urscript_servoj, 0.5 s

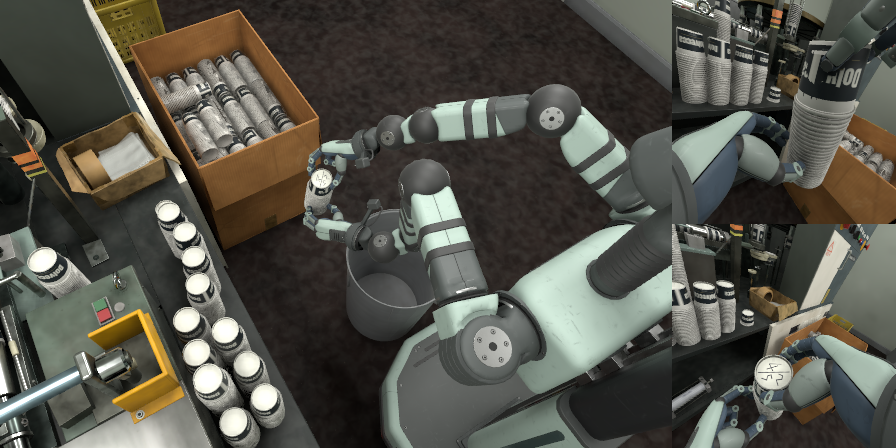R joints 119 -15 39 68 5 -10 10, 567 200 799, -16 47 -87, 94 34 1, 43, tips 11 11 105, 20 66 105, 5 67 105, -9 35 48. L joints 101 -17 11 106 76 45 152, 557 207 684, 88 -23 -42, -26 -97 -1, 34, tips 12 -18 104, 18 -65 105, 6 -63 104, -9 -36 47. Torso joints 536. Camera 28 545 1726, 40 -29 -87, -51 -86 5
servoj([2.0755, -0.2694, 0.6778, 1.1818, 0.0817, -0.1814, 0.1700]) # right
rq_move(119) # right
set_thumb([0.011, 0.011, 0.105]) # right
set_index([0.020, 0.066, 0.105]) # right
set_middle([0.005, 0.067, 0.105]) # right
set_ring([-0.009, 0.035, 0.048]) # right
servoj([1.7664, -0.2985, 0.1903, 1.8484, 1.3228, 0.7771, 2.6557]) # left
rq_move(149) # left
set_thumb([0.012, -0.018, 0.104]) # left
set_index([0.018, -0.065, 0.105]) # left
set_middle([0.006, -0.063, 0.104]) # left
set_ring([-0.009, -0.036, 0.047]) # left
set_torso([0.536])

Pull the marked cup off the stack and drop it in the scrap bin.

servoj([2.1674, -0.2510, 0.7138, 1.1808, 0.1030, -0.2716, 0.2013]) # right
rq_move(166) # right
set_thumb([0.015, 0.028, 0.102]) # right
set_index([0.019, 0.057, 0.104]) # right
set_middle([0.005, 0.058, 0.104]) # right
set_ring([-0.009, 0.036, 0.047]) # right
servoj([1.7661, -0.2981, 0.1897, 1.8452, 1.3202, 0.7765, 2.6518]) # left
rq_move(182) # left
set_thumb([0.013, -0.023, 0.104]) # left
set_index([0.019, -0.060, 0.105]) # left
set_middle([0.005, -0.057, 0.104]) # left
set_ring([-0.009, -0.035, 0.048]) # left
